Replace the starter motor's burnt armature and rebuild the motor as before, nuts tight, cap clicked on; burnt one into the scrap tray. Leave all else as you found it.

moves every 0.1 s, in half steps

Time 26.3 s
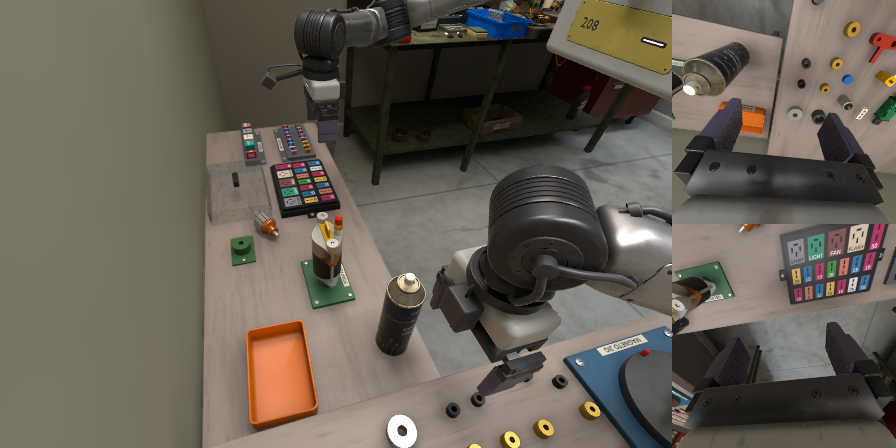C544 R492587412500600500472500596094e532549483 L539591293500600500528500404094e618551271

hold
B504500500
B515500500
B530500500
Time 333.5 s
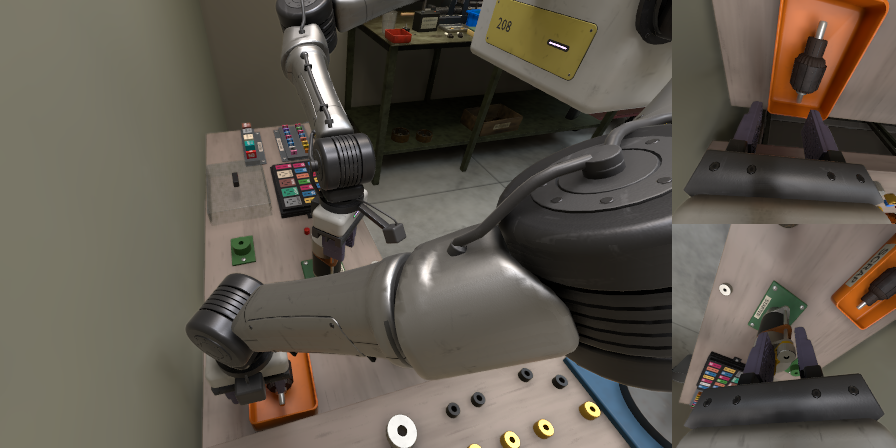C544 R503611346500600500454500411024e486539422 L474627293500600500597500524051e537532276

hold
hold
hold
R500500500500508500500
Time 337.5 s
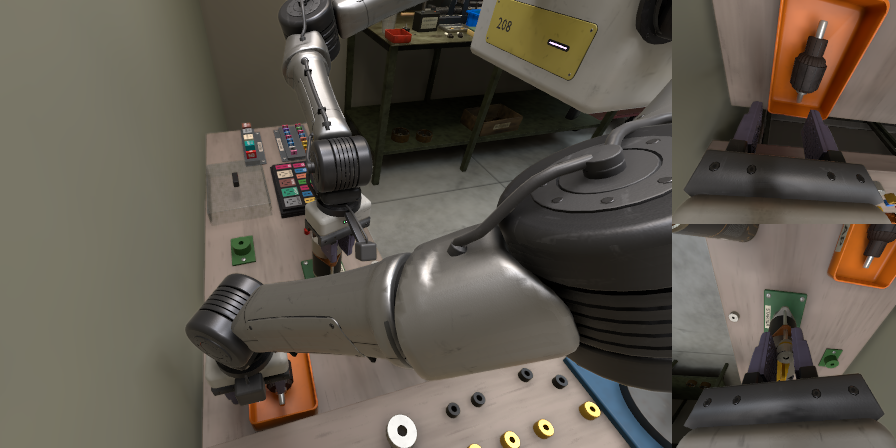C544 R502611345500600500411500454021e487542422 L474627293500600500597500524051e537532276

R489500497500600500500e505516503
R489500499499600498500e504518507
R488500501499600498500e505518509
R488500503500602500500e505520511
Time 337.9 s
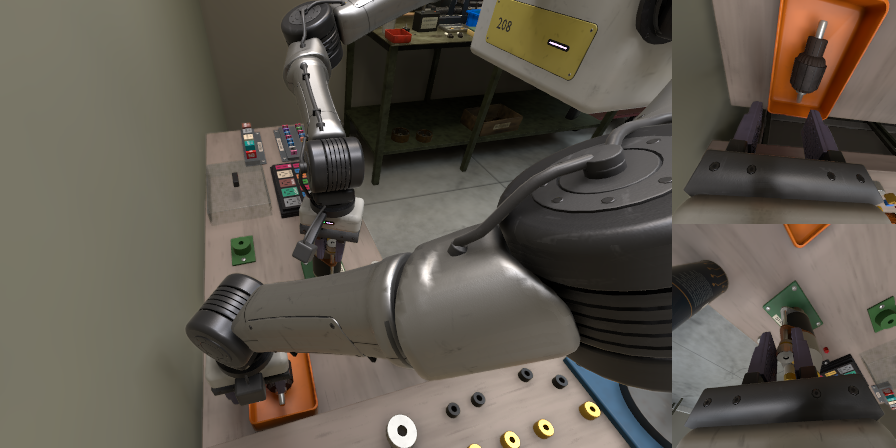C544 R499612345500600500404500528021e488545423 L474627293500600500597500524051e537532276

R490500507499602498500e504522513
R491500507499594498510e504520513
R495500505500558500507
R499500502500520500500
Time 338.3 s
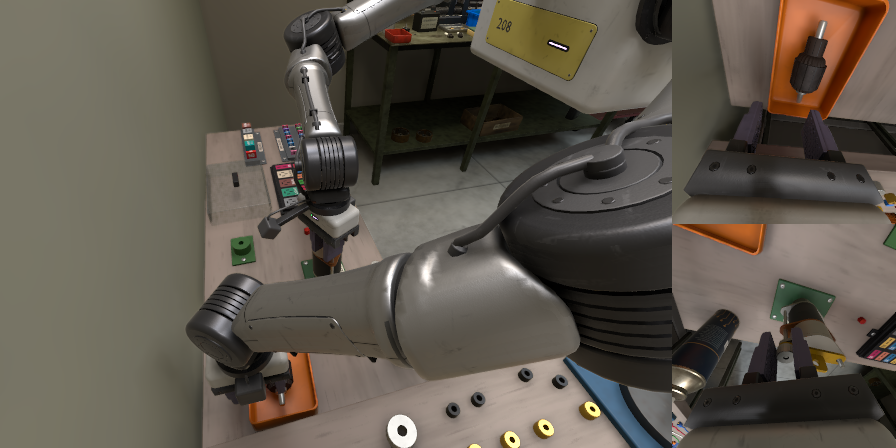C544 R498612346500600500433500574026e489549425 L474627293500600500597500524051e537532276

hold
R502500499499492498500
R505500496500456500500
R507500494500418500500
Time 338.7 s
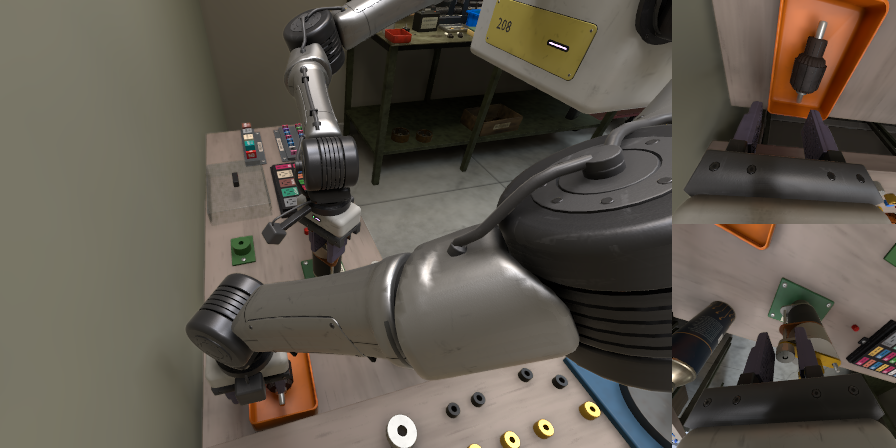C544 R498612345500600500418500557028e489549425 L474627293500600500597500524051e537532276

R511500495500402500500
R510500497500400500500e493476491
R510500499500400500500e493474490
R511498501500400500500e494476493
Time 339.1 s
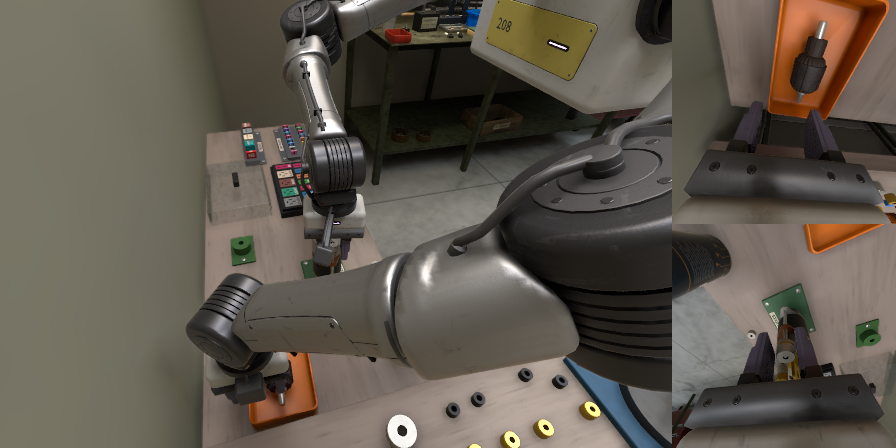C544 R501612345500600500401500485028e488544423 L474627293500600500597500524051e537532276

R511500503500398500500e495480495
R510500506500398500500e495480495
R510500507500400500500e493480498
R508498506500406500472
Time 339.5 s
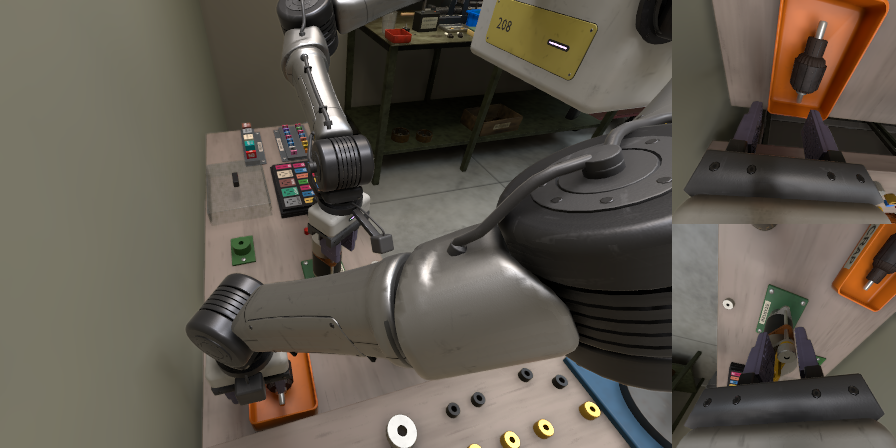C544 R503612346500600500439500421028e487540422 L474627293500600500597500524051e537532276

R504500505500442500500
R501500502500480500500
hold
hold
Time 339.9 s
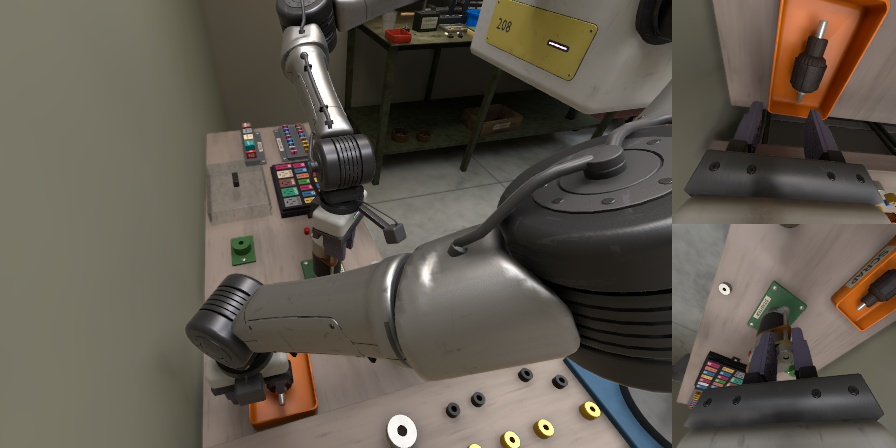C544 R503612346500600500454500411021e486538422 L474627293500600500597500524051e537532276

hold
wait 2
R497500497500544500500
R494500493500586500500
R492500494500600500500e506516498
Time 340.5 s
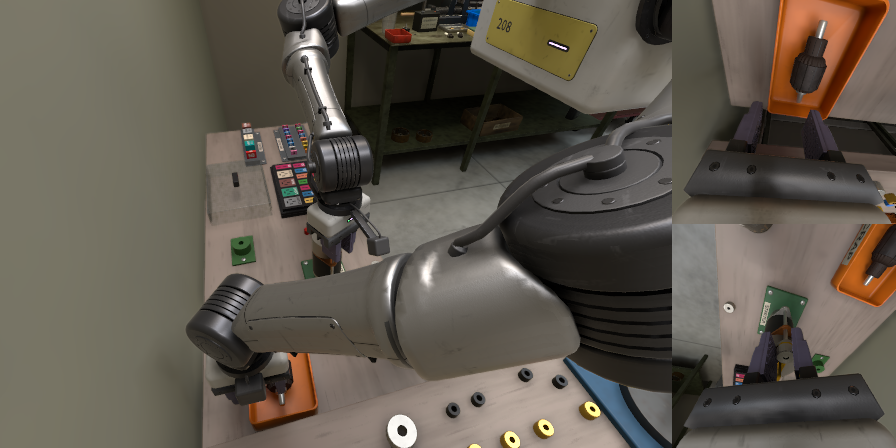C544 R502612345500600500422500437021e487541422 L474627293500600500597500524051e537532276

R490500494500600500500
R489500497500602500500
R489500499500602500500
R488500501500600500500e504516507
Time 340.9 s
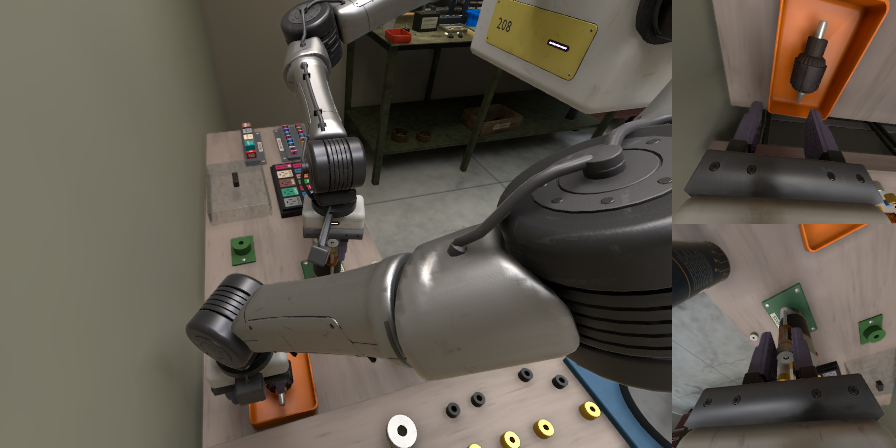C544 R500612345500600500400500510021e488545423 L474627293500600500597500524051e537532276

R488500503500600500500e503514510
R490500507500602500500e505520509
R491500507500594500510e506520513
R495500505500558500507
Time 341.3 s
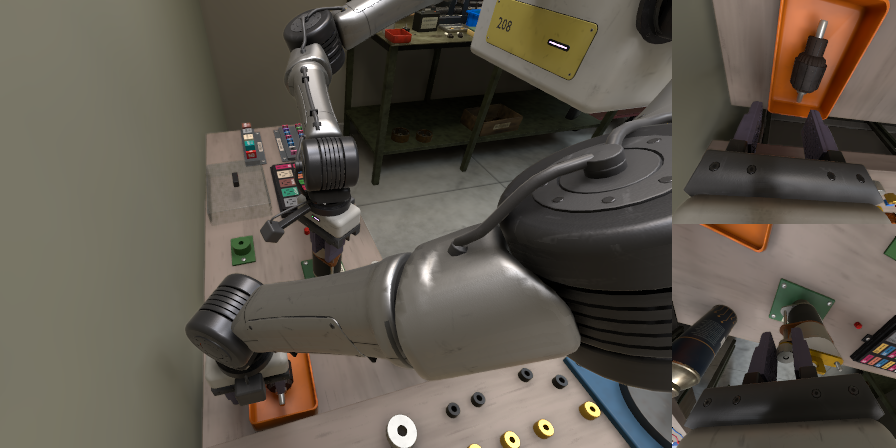C544 R498612345500600500430500572021e489549425 L474627293500600500597500524051e537532276

hold
hold
R502500499499492498500
R505500496499458498500
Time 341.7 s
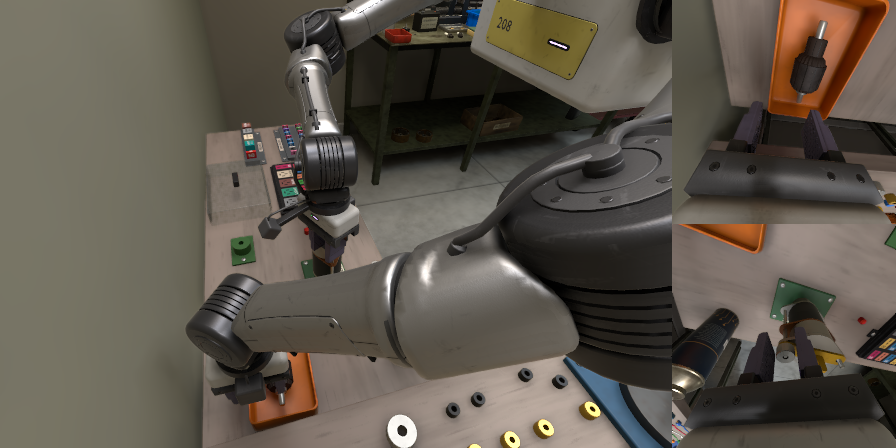C544 R498612346501600500429500570028e489549426 L474627293500600500597500524051e537532276

R507500494500420500500
R509498493501402502500
R512498497500398500500e492474488
R512500499500398500500e493476490
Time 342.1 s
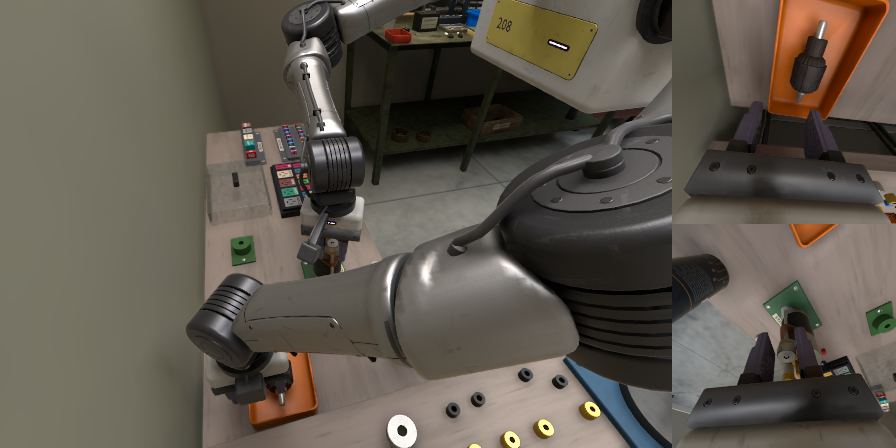C544 R500612345500600500401500513028e488545423 L474627293500600500597500524051e537532276

R511500501500400500500e494478493
R511500503500400500500e495480495
R510500506500398500500e493480498
R508500508500398500500e493480498
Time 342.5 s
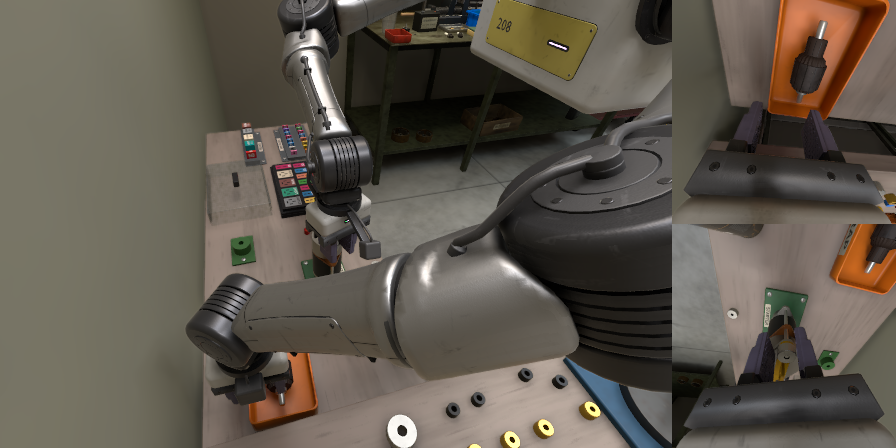C544 R502612346500600500426500433028e487541422 L474627293500600500597500524051e537532276

R507500509500406500472e494480500
R504500505500442500500
hold
hold
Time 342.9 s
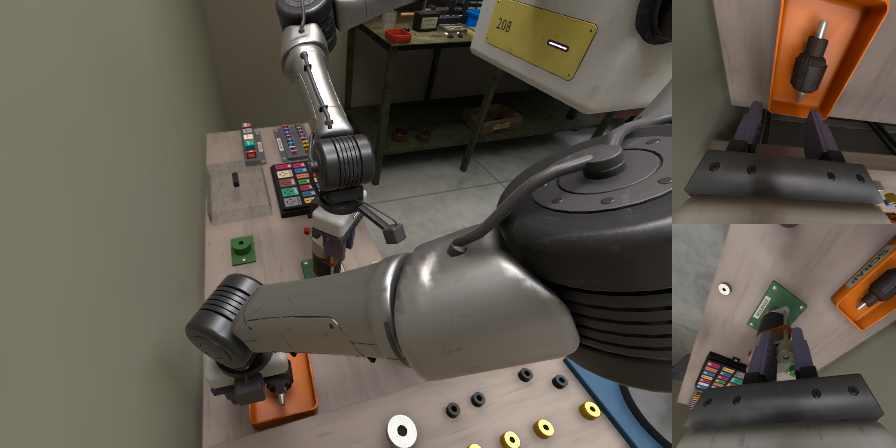C544 R503612346500600500454500411021e486538422 L474627293500600500597500524051e537532276

R500500500500508500500
R497500497500542500500
R495500495500582500500
R492500494500598500500
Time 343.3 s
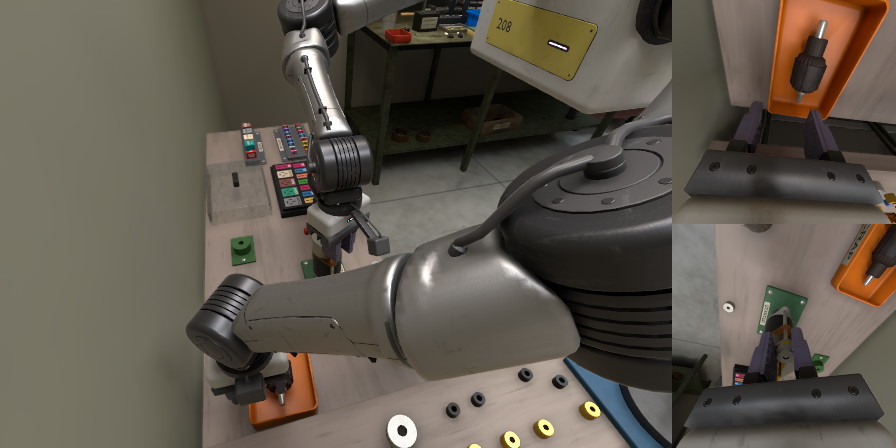C544 R502612345500600500422500437021e487540422 L474627293500600500597500524051e537532276

R491500496500602500500e505516503
R489500497499602498500e504514501
R489500499499602498500
R488500501499602498500
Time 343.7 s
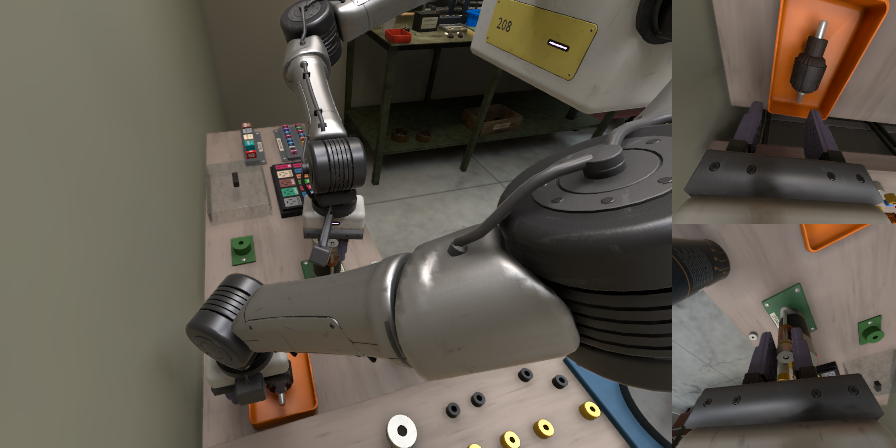C544 R500612345500600500400500508021e488544423 L474627293500600500597500524051e537532276

R488500503499604498500
R489500505499604498500
R491500507499596498510e504518513
R493500506500562500507
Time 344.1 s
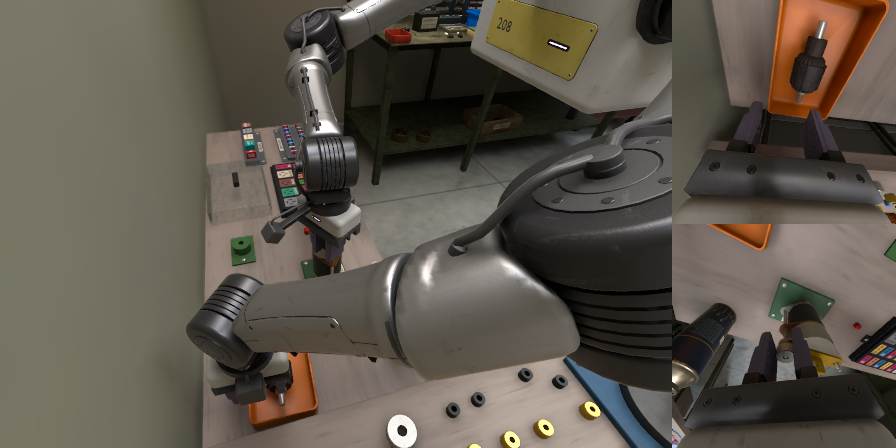C544 R498612346500600500429500571021e489549425 L474627293500600500597500524051e537532276

R497500503500524500500
hold
R502500499499494498500
R505500496500458500500
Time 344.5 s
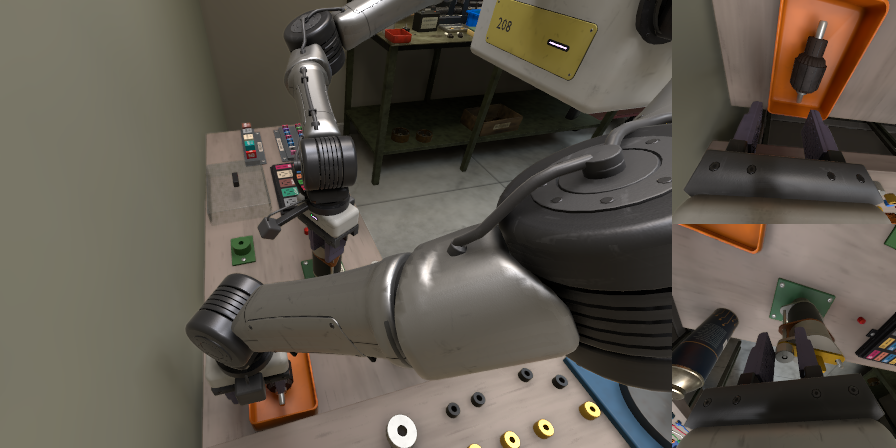C544 R498612346500600500429500570028e489549426 L474627293500600500597500524051e537532276

R509500493498420501500
R510500493500402500500
R512500497500398500500e492474488
R510498499500400500500e492472488
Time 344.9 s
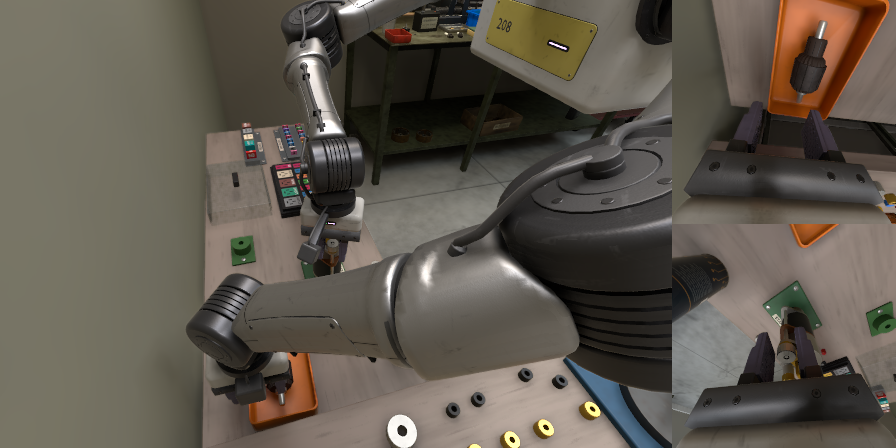C544 R500612345500600500400500504028e488545423 L474627293500600500597500524051e537532276

R509498502500400500500e494478493
R511500503500398500500e495480495
R512500505500398500500e495480495
R510500507500400500500e495480495
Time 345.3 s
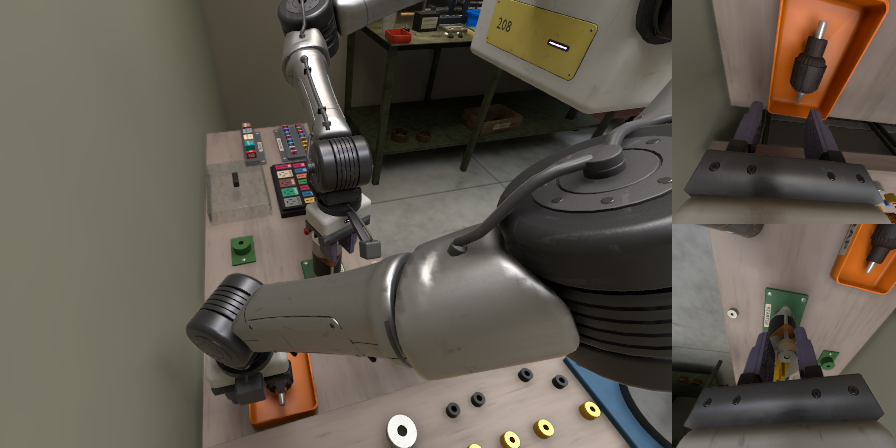C544 R502612346500600500426500433028e487541422 L474627293500600500597500524051e537532276

R506500507500408500472
R504500505500442500500
R502500501500480500500
R500500500
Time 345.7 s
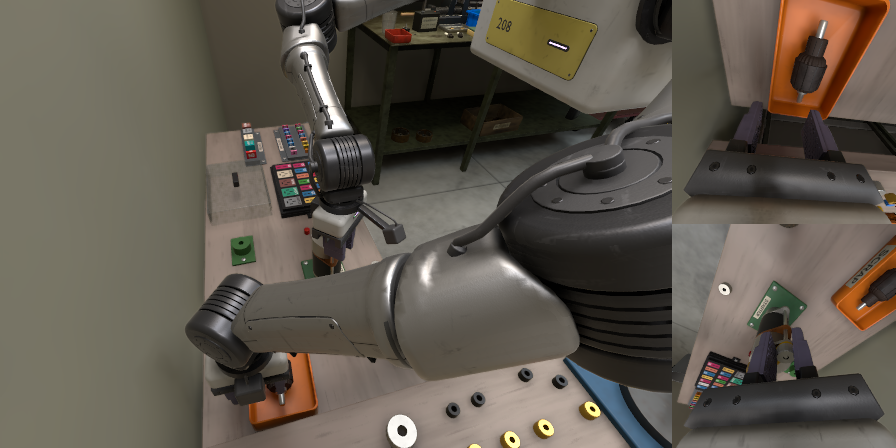C544 R503612346500600500454500411021e486538422 L474627293500600500597500524051e537532276

R501500502500500500500
hold
R501500502500508500500
R498500499500544500500
R495500495500582500500
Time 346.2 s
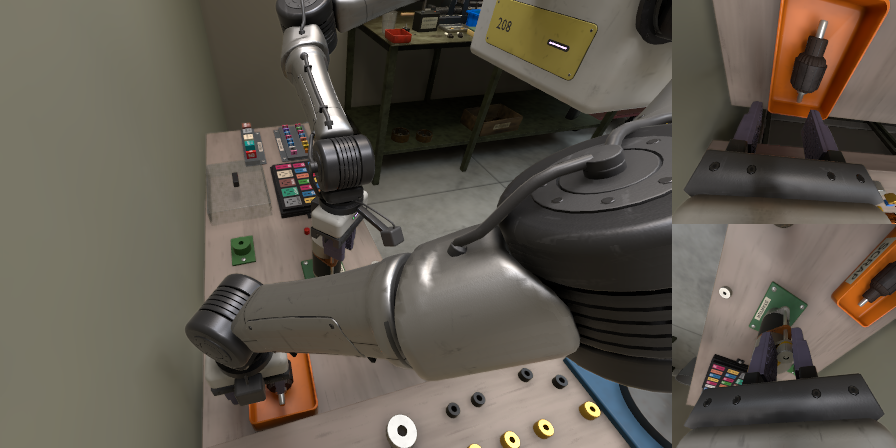C544 R503612346500600500443500418021e486539422 L474627293500600500597500524051e537532276

R492500494500602500500
R491500496500608500500e505516503
R489500499500606500500e504514505
R489502499500606500500e506522507
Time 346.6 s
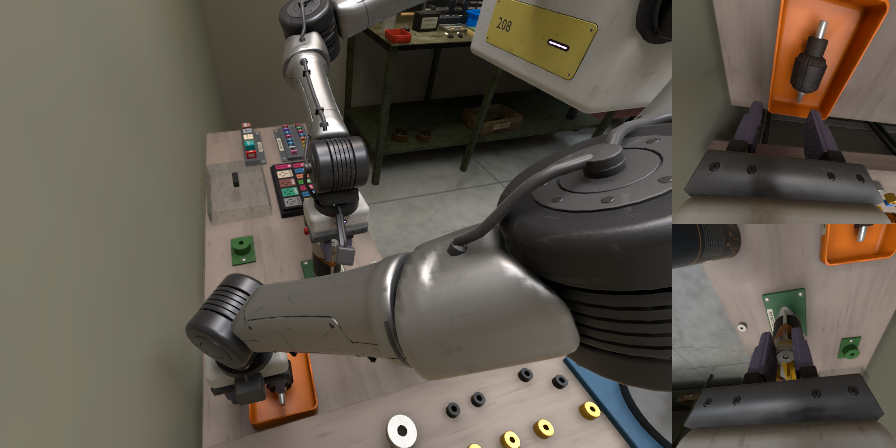C544 R501612345500600500402500479022e488543422 L474627293500600500597500524051e537532276

R490502501500606500500e505522511
R488502503500604500500e505520511
R489502505500604500500e506522513
R489502505500596500500e506522513
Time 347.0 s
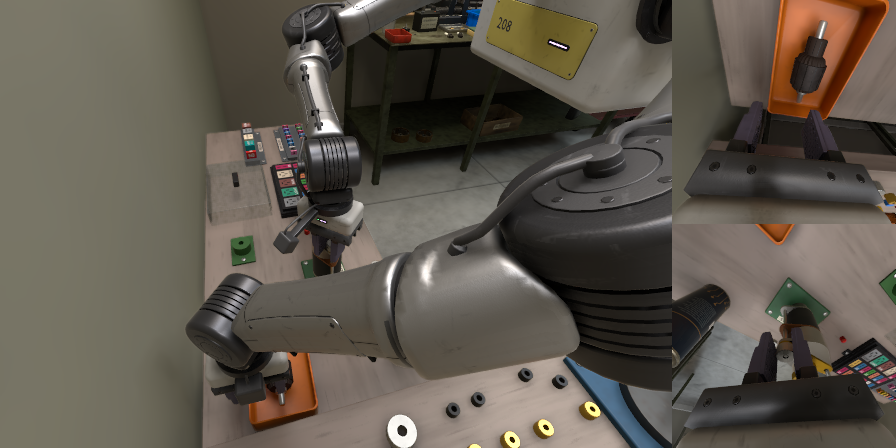C544 R499612345500600500411500546021e489547424 L474627293500600500597500524051e537532276

R493502504500560500500e503514510
R497502503500526500500e501504504
hold
hold
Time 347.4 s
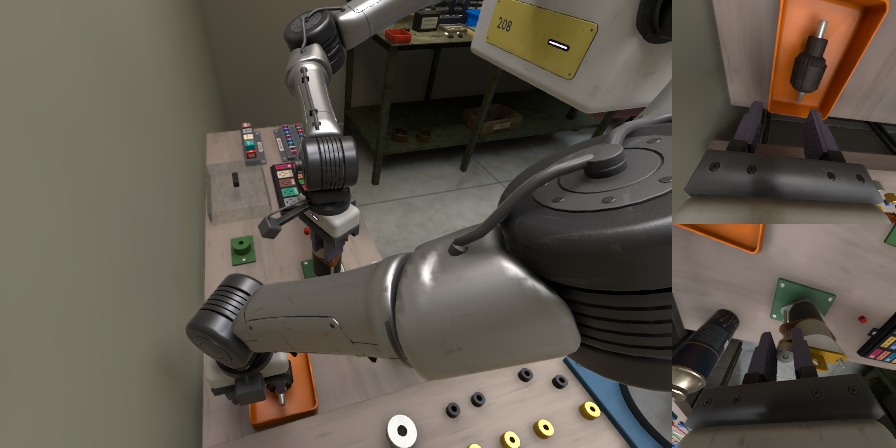C544 R498612346500600500433500574021e489549425 L474627293500600500597500524051e537532276

R498502501500500500510
R498502501500500500509
hold
hold
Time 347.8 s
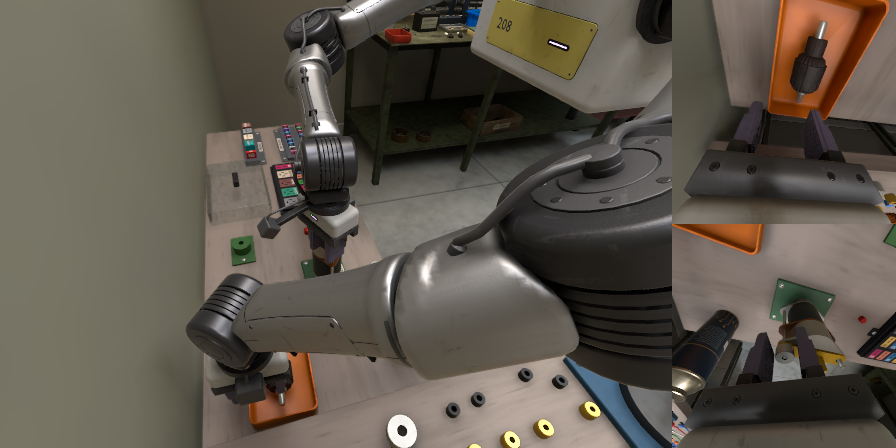C544 R498612346500600500433500574031e489549425 L474627293500600500597500524051e537532276

R500496500
R500476500500496500500
R502450501500490500505
R511428509500476500500
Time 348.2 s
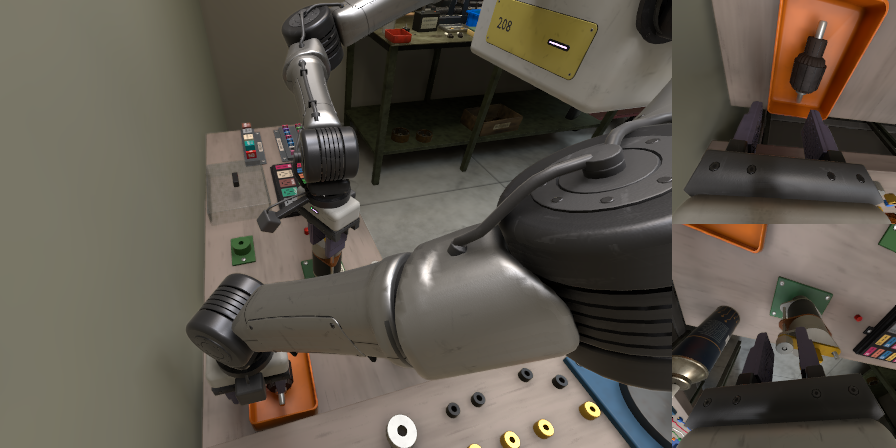C544 R498606346500600500431500572030e488546426 L474627293500600500597500524051e537532276

R522418521500464500500
R542438540500458500500
R562470557500456500500
R573504569500458500500e490498540
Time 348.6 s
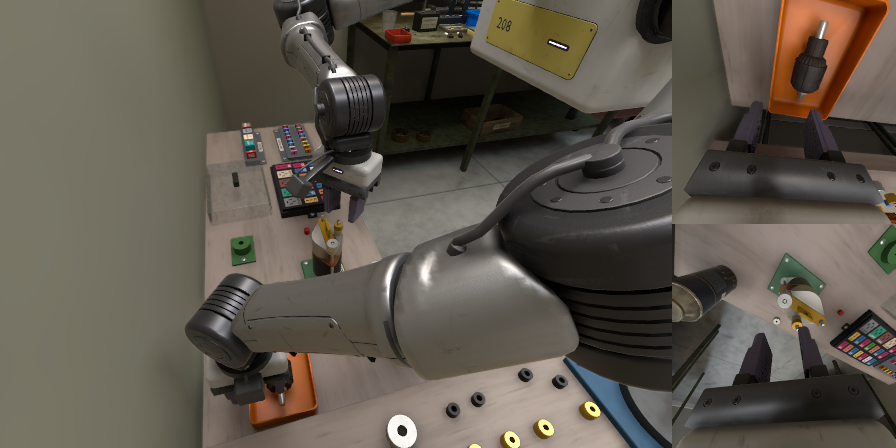C544 R507593354499600500412500548035e484540432 L474627293500600500597500524051e537532276

R575528568501462498500e496510537
R567552562501462498500
R558570552500460500500
R539586537500462500500
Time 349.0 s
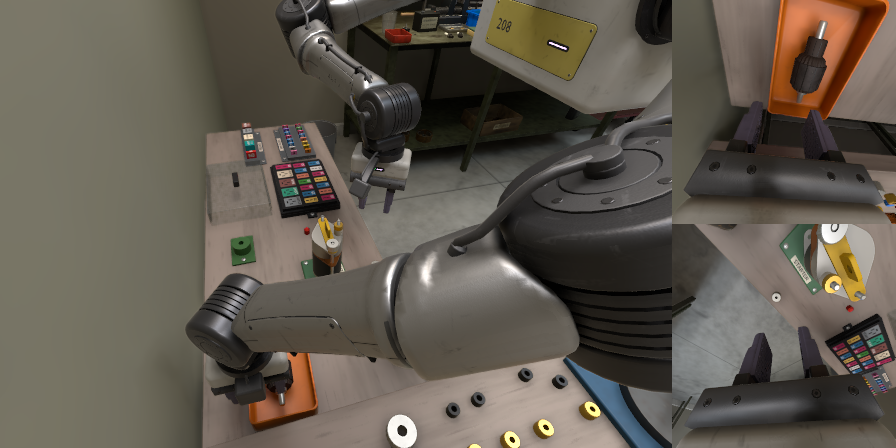C544 R521604368500600500402500520035e484545440 L474627293500600500597500524051e537532276

R522598521502464499500
R510604507502464499500
R504606501500466500500e520538490
R500606500498468501500e521536486
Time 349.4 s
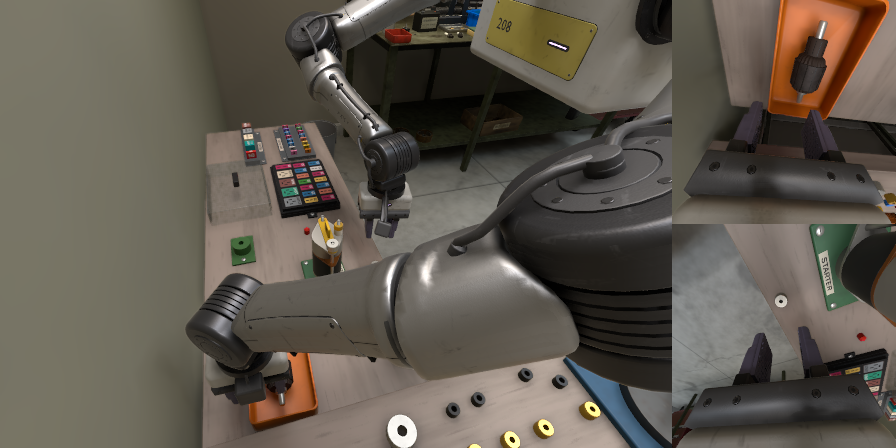C544 R525623370500600500400500496035e489554439 L474627293500600500597500524051e537532276

R498598501500470500500
R500578500500474500500
R500554500500482500500
R500528500
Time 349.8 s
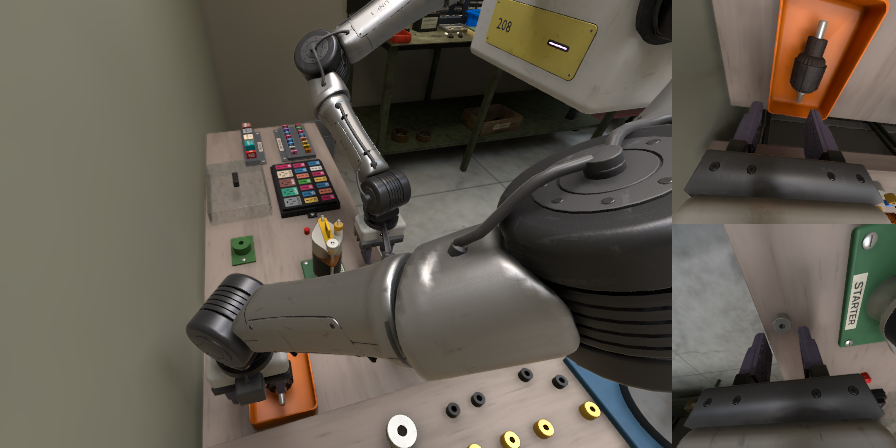C544 R525644370500600500404500473035e493561436 L474627293500600500597500524051e537532276

R500508500498498501500
hold
hold
R499512498500500500496
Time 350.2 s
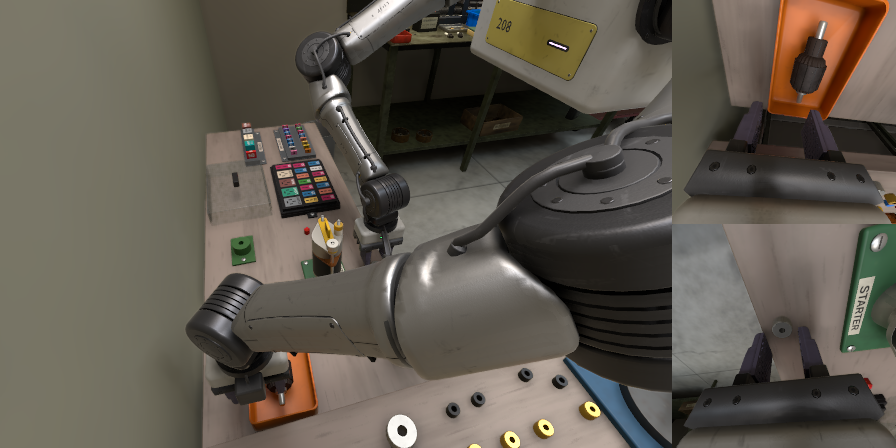C544 R524645370500600500404500472035e493562436 L474627293500600500597500524051e537532276

R499524498
R501518498
R500506500500502500467
hold
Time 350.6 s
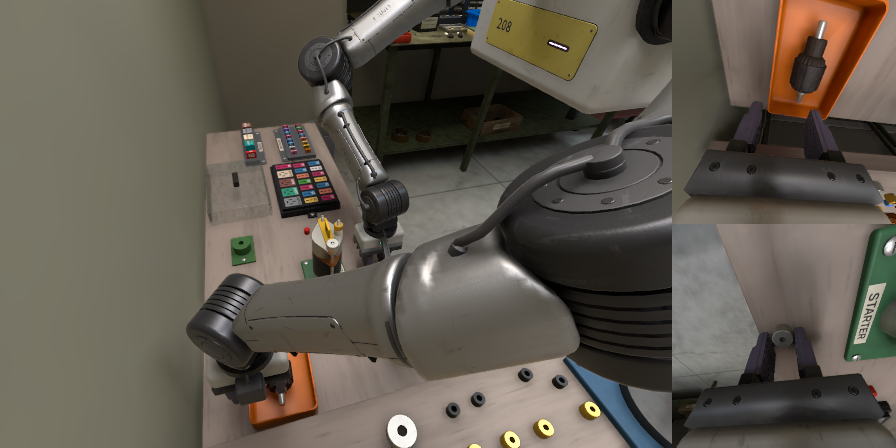C544 R525649370500600500404500473022e495563436 L474627293500600500597500524051e537532276

hold
hold
R500496500500498500500
R500476500500492500500
